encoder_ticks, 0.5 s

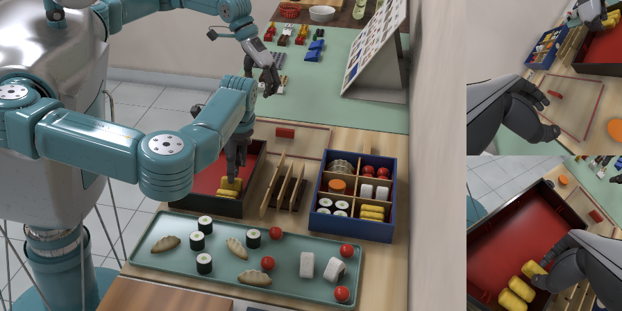R joints 96 23 -87 97 85 -80 -5, 478 -59 851, -9 -42 -91, 17 89 -42, 7, tips 15 31 124, 15 62 125, 6 44 69. L joints 97 68 -81 112 87 -57 5, 529 259 911, 0 0 -100, -77 64 0, 40, tips 15 -20 124, 21 -74 125, 4 -74 125. Torso joints 203. Base. Camera 550 -1079 1590, -6 83 -55, 100 6 -1
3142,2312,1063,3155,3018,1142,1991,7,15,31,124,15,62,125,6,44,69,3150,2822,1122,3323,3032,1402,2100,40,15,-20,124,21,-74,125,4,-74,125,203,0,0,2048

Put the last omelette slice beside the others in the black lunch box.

3132,2317,1057,3159,3006,1151,1991,9,15,29,124,15,63,125,6,44,69,3150,2822,1122,3323,3033,1402,2100,40,15,-19,124,21,-74,125,4,-74,125,203,0,0,2048
